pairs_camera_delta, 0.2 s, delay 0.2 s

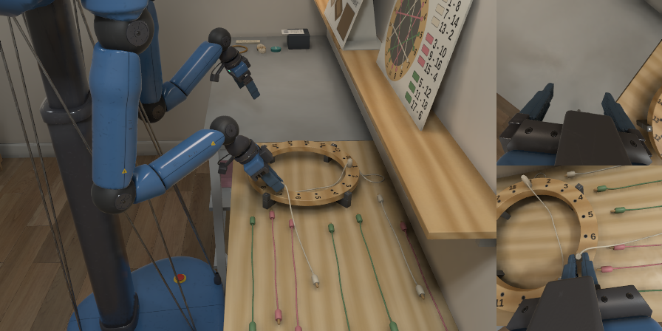R 80 51 1322, 63 63 45, 7 53 -85, 13. L 0 -272 1703, 42 61 67, 47 48 -74, 94. Base. Camera 1578, -2 -85 -53

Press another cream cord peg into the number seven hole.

R: position x=+0 y=+9 z=+5 rotation rx=+0.0 ry=-0.6 rz=+1.0 grip=-13 | L: position x=+1 y=+0 z=+0 rotation rx=+0.0 ry=+0.0 rz=+0.1 | base forward=+0 left=+0 turn_left=+0.0
